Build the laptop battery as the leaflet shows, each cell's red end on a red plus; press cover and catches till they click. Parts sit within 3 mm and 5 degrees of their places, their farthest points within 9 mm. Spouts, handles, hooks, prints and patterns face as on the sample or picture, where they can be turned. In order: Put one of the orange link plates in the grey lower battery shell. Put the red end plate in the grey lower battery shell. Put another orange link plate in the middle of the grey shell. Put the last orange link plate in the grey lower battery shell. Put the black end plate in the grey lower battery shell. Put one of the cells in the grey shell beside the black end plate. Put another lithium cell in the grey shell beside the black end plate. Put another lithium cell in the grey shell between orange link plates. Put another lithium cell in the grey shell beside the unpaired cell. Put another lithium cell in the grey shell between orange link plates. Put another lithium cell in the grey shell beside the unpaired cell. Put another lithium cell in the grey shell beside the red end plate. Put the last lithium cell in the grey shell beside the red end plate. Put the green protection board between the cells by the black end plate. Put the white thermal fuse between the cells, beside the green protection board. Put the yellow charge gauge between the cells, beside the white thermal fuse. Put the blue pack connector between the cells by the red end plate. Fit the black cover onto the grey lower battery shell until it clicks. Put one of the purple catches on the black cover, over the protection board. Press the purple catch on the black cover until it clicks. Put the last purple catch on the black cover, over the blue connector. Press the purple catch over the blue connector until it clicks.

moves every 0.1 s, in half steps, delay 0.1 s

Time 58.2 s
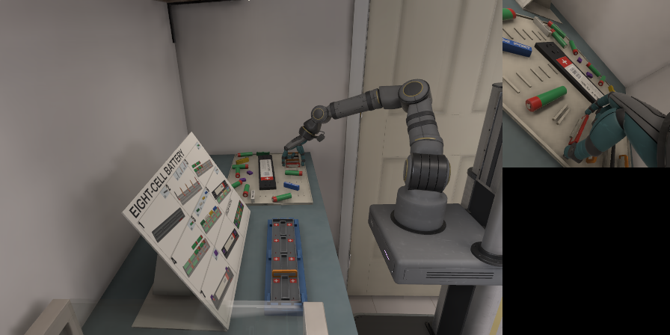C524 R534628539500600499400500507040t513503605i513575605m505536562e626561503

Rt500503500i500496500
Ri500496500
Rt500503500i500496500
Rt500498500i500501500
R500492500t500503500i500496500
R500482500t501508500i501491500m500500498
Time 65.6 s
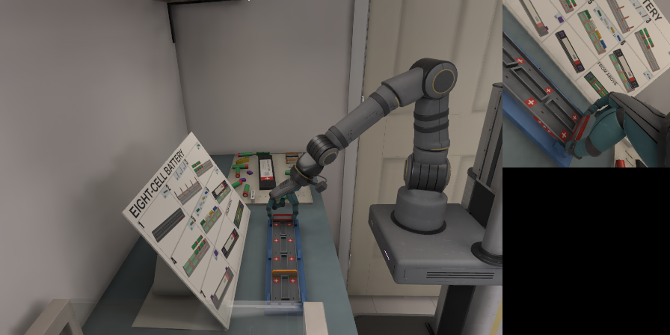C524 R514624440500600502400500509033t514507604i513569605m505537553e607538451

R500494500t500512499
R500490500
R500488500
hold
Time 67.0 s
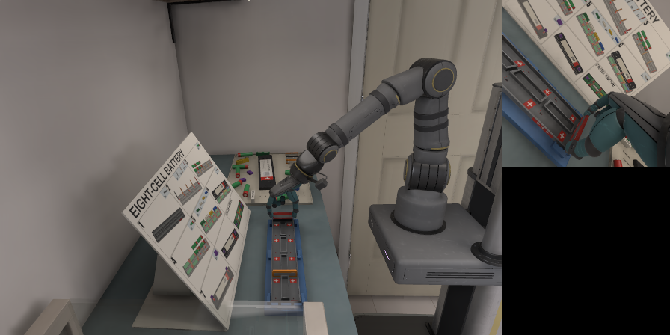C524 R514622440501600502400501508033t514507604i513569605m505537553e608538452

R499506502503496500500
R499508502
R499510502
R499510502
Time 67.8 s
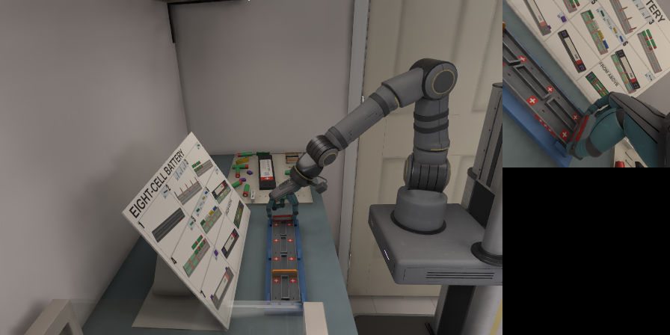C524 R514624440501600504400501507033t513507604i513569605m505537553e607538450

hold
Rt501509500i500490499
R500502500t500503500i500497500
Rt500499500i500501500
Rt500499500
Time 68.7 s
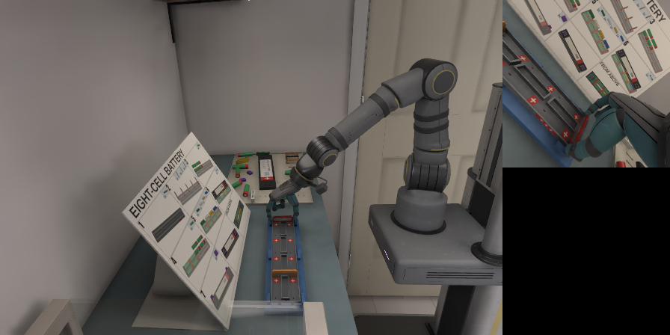C524 R514625440501600504400501507037t513505604i513571605m505537553e607538450

Rt500498500i500505500m500498506
Ri500501500m500499506
Rm500500505
hold
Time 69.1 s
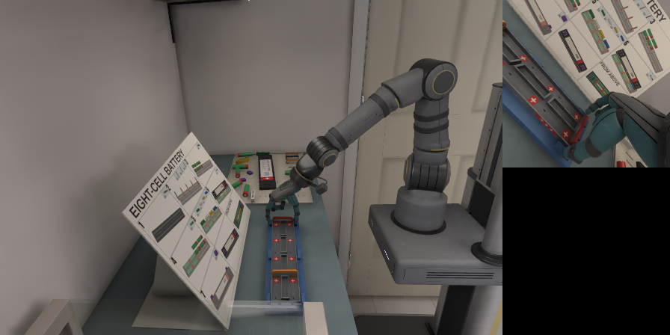C524 R514625440501600504400501507043t512501604i513578605m505536559e607538450

R500490503
R500474503
R500456513m500500501
R504440531
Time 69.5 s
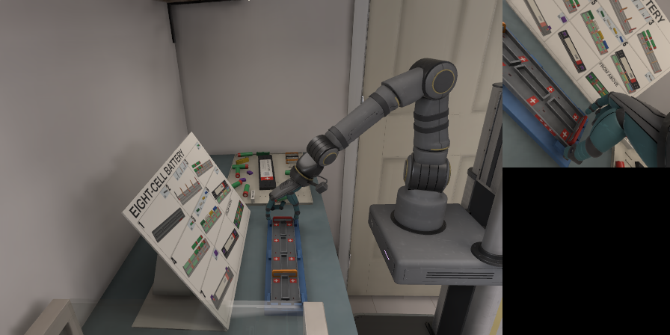C524 R514623440501600504400501506043t513501604i513577605m505536562e608538451

R510440560
R516452592
R522468617e545514589
R524484631
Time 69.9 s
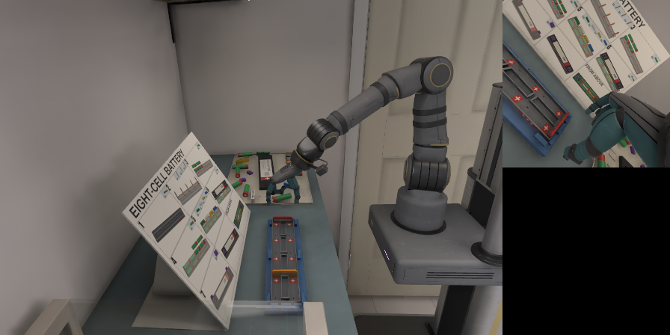C524 R516614447501600503400500506043t513501604i513577605m505536562e613538464

R526494635500500500500
R524498637
R526500638497500500500
R525500639
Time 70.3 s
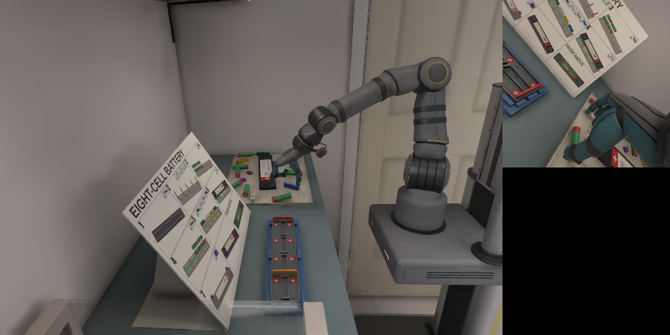C524 R520612469500600503400500506043t513501604i513577605m505536562e620542478

R525502639
R526502638
R526502638500502500500
R526500638
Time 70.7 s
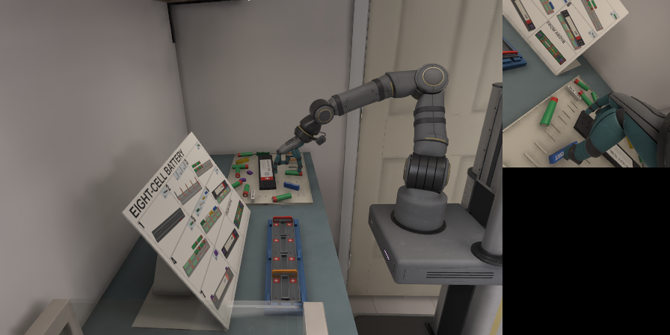C524 R524612492500600502400500506043t513501604i513577605m505536562e627549490

R526500638
R524500637498500499500
R524502637
R523502635
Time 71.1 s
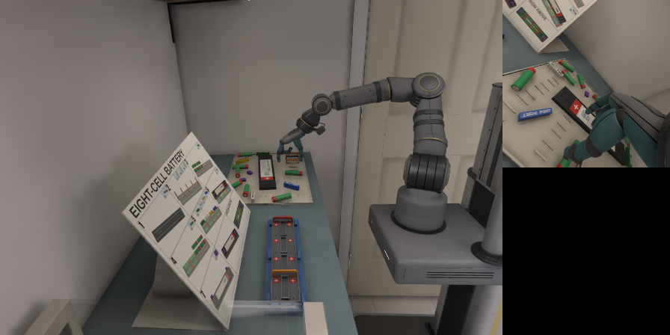C524 R528612515500600501400500507043t513501604i513577605m505536562e631557498

R524504631
R522506620500502500500
R519512604
R516520588e490544530
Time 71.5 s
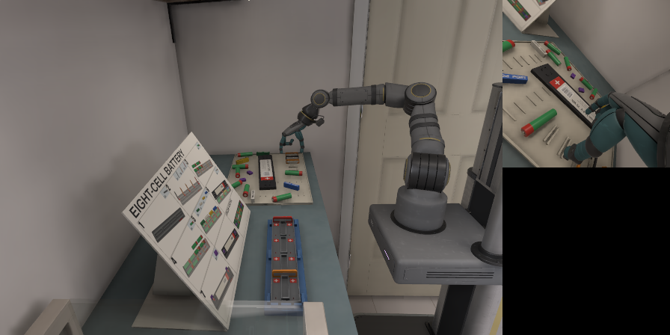C524 R532612536500600500400500507043t513501604i513577605m505536562e630565506

R510528563500500500500e492538524
R507534538
R502532517
R499526504
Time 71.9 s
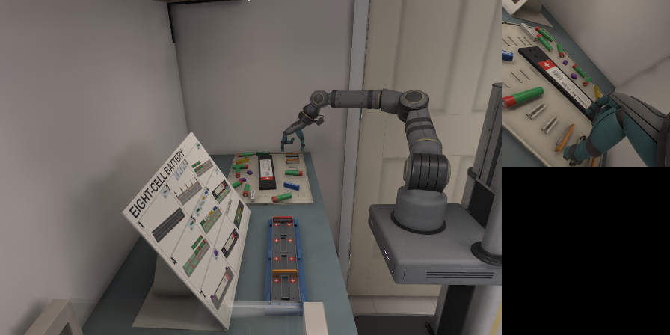C524 R534616548500600500400500507043t513501604i513577605m505536562e628571510

R498518499
R498512499
R500508500
hold
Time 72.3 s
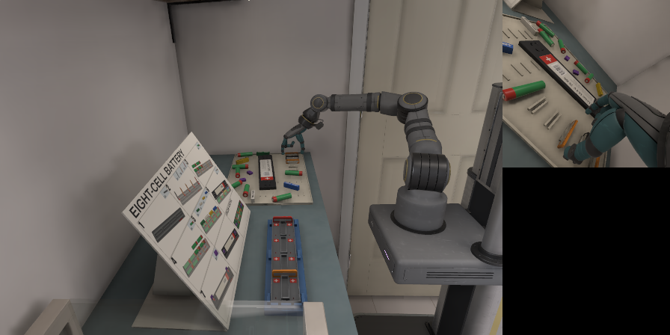C524 R535620549500600500400500507043t513501604i513577605m505536562e628572511

hold
R498502499
hold
hold
hold
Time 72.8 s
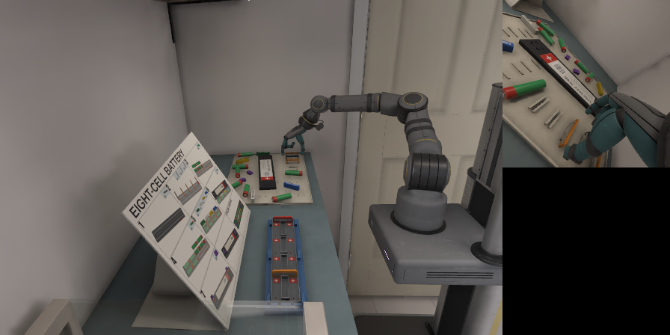C524 R535621549500600500400500507043t513501604i513577605m505536562e628573511

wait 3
R498498499
hold
hold
R498506499
R498514499
R498524499
R498528499
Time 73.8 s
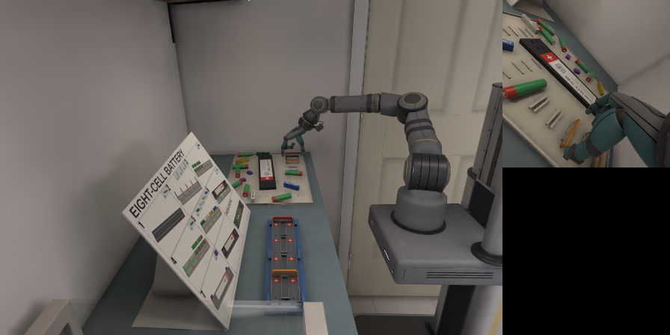C524 R535622549500600500400500507043t513501604i513577605m505536562e628573511

R498528499
R498526499
R500520500
R500514500
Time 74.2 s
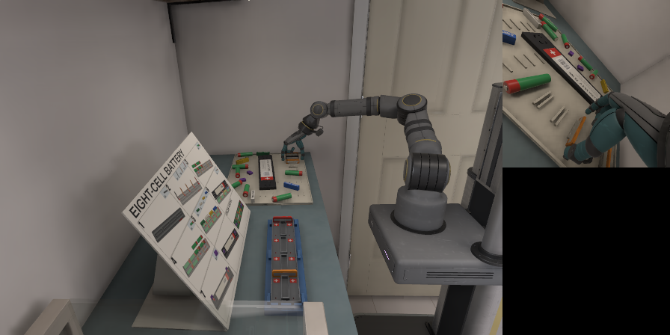C524 R534627549500600500400500507043t513501604i513577605m505536562e629574511

hold
hold
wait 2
R497500500t500505500i500496500
R497502500
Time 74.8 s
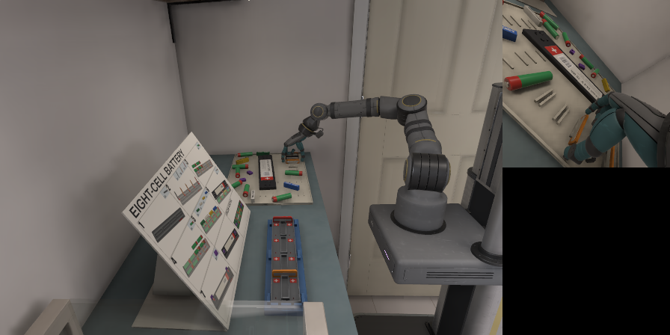C524 R535628549500600500400500507043t513501604i513577605m505536562e629574512

Ri500496500
Rt500504500i500496500
Rt500504500i500496500
Ri500496500
Rt500501500i500498500
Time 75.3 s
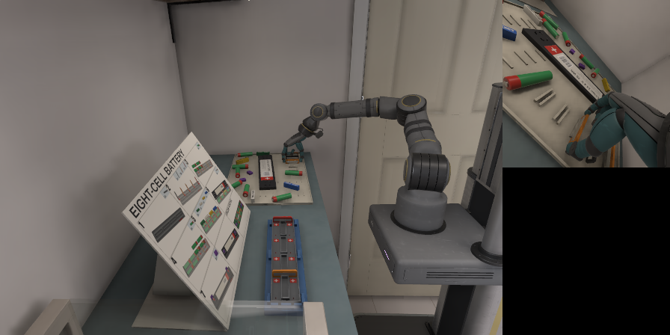C524 R534628549500600500400500507034t512507604i513572605m505536562e629575512

R498498499t500505500i500494500m500500499
R498492499t501510500i501489500m500500497
R498482499t501512499i501488499
R500468500t501513499i501487499m500500497
R500456500t501513499m500500497
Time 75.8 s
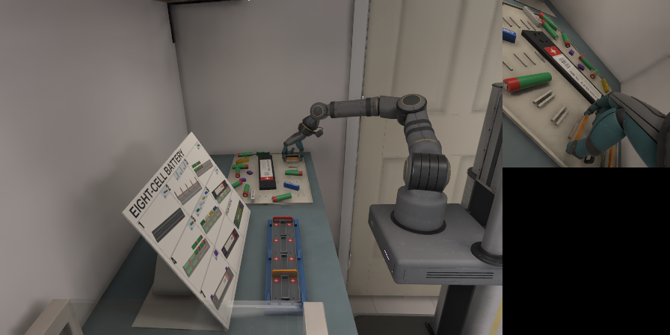C524 R534627549500600500400500507032t513508605i513570606m505536560e629574511

R500452500
R500456500m500500497
R498470499
hold
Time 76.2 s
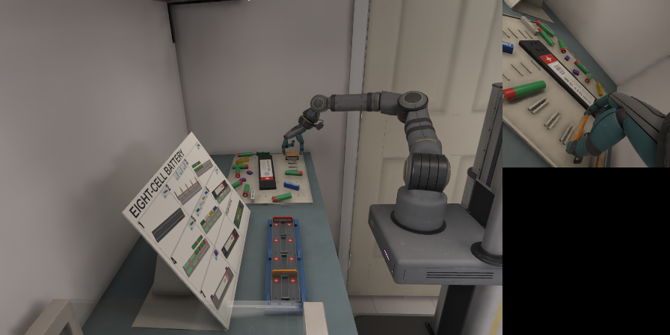C524 R535619549500600500400500507032t513508605i513570606m505536557e628572510

Rm500500498
hold
hold
R496492485m500501498e507498498
R493482467
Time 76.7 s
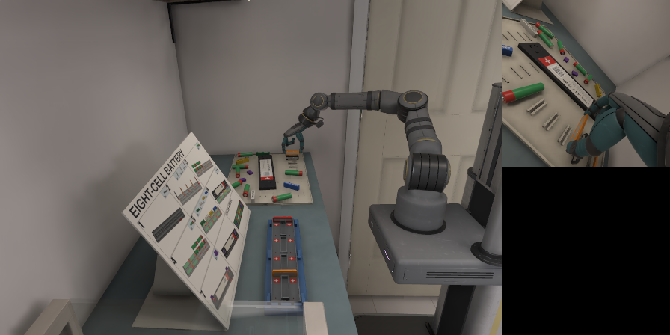C524 R534618549500600500400500507032t513508605i513570606m505536554e628571510

R490474440
R487470418
R483472394
R480476377e513450460
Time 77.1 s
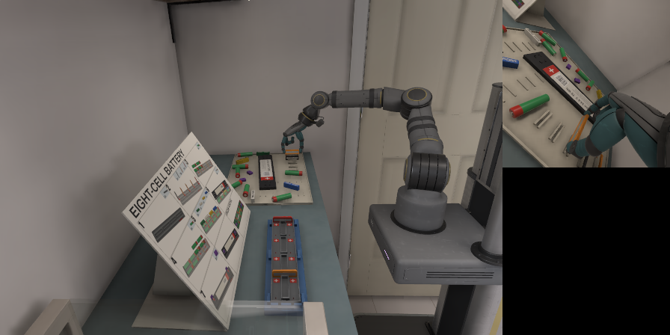C524 R533615541500600500400500507033t513508605i513570606m505537553e630567507

R477484365
R476492359
R478498357
R478500357
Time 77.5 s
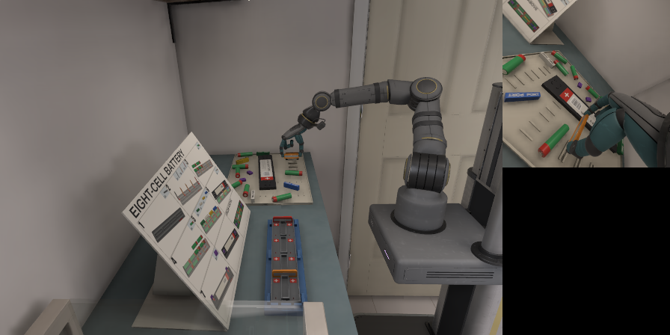C524 R530612520500600500400500507033t513508605i513570606m505537553e631558500

R478502357
R478502357
R478502357
R476500359
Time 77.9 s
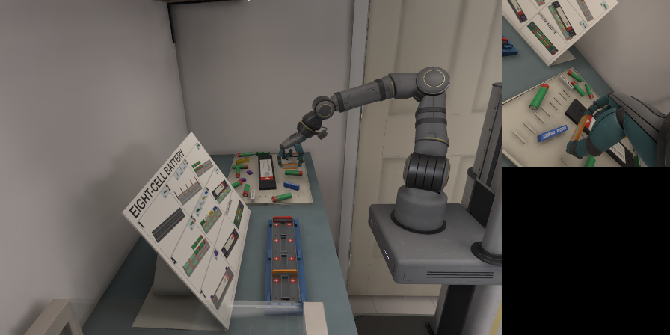C524 R526612496500600500400500507033t513508605i513570606m505537553e629549490

R476500359
R478500357497500500500
R478500357
R479502359
